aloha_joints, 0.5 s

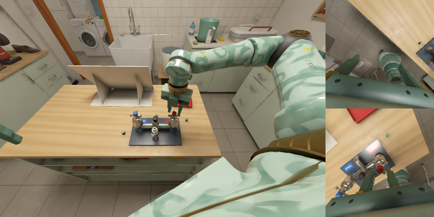R joints 109 55 -106 125 -117 97 -92, 388 -226 169, 0 0 -100, -76 -65 0, 34. L joints 102 63 -77 114 150 -133 102, 413 303 281, 0 0 -100, 0 -100 0, 110. Torso joints 354. Base. Head -27 48. Camera 130 -36 539, 59 -30 -75, -45 -89 0
[1.784, 1.099, -1.348, 1.995, 2.611, -2.327, 1.786, 1.00, 1.901, 0.958, -1.854, 2.182, -2.040, 1.699, -1.598, 0.31, 0.354, 0.000, 0.000, 0.000, -0.470, 0.842]

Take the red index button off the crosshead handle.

[1.784, 1.099, -1.348, 1.995, 2.611, -2.327, 1.786, 1.00, 1.877, 0.955, -1.862, 2.181, -2.058, 1.677, -1.584, 0.31, 0.354, 0.000, 0.000, 0.000, -0.470, 0.842]
